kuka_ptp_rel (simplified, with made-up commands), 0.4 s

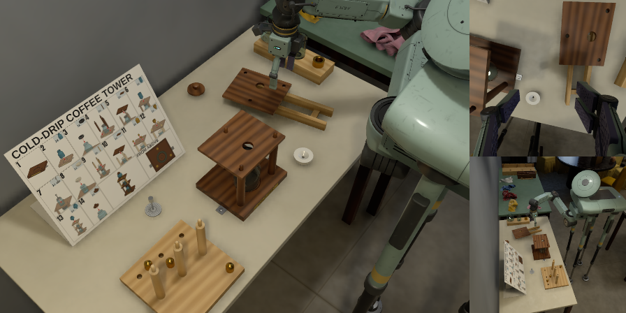R joints 76 105 -67 118 -65 101 33, 600 -87 240, 0 1 -100, 26 -97 -1, 83. Torso joints 612. Base. Camera 41 770 1156, 40 -48 -78, -76 -65 0

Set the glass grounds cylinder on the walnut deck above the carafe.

PTP_REL {A1 3.89, A2 -0.92, A3 -6.78, A4 -11.84, A5 -5.41, A6 -1.27, A7 -27.77}
GRIP(79.6)
